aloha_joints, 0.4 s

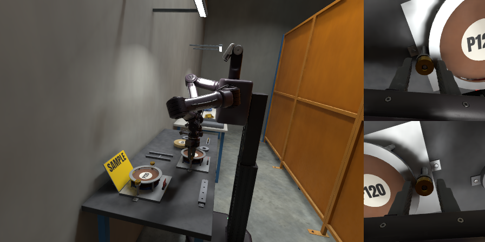R joints 102 11 -134 129 -49 -15 -153, 262 -78 99, 0 0 -100, -17 -99 0, 37. L joints 79 37 -113 130 -72 -25 157, 264 122 99, 0 0 -100, -40 -92 0, 37. Torso joints 868. Base. Camera 134 1224 624, 18 -95 -25, -98 -20 7
[1.382, 0.649, -1.972, 2.270, -1.261, -0.444, 2.744, 0.34, 1.784, 0.200, -2.340, 2.246, -0.859, -0.253, -2.675, 0.34, 0.868, 0.000, 0.000, 0.000]

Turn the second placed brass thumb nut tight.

[1.382, 0.649, -1.972, 2.270, -1.261, -0.444, 2.742, 0.00, 1.782, 0.199, -2.339, 2.244, -0.860, -0.253, -2.673, 0.00, 0.868, 0.000, 0.000, 0.000]
